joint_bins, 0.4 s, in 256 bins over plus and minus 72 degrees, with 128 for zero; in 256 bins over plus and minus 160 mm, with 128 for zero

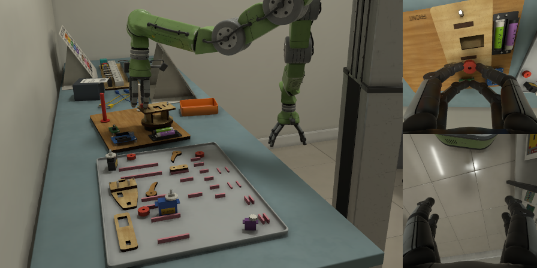R joints 92 -14 25 45 162 66 62, 70 -459 601, 0 0 -100, 99 13 0, 126, tips 18 -74 147, 18 74 147, -18 74 147, -18 -74 147. L joints -22 36 12 54 135 120 90, 620 1 927, 9 4 -99, -34 94 1, 18, tips 18 17 146, 18 -18 147, -18 -7 143, -18 7 143. Torso joints 789. Base. Camera 313 1284 1314, 8 -93 -36, -100 -7 -3

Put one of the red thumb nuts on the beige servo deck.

128 128 128 128 128 128 128 255 128 128 128 128 128 128 128 128 128 128 128 128 129 125 134 124 139 124 45 8 128 128 128 128 128 128 128 128 128 128 127 127 128 128 128 128
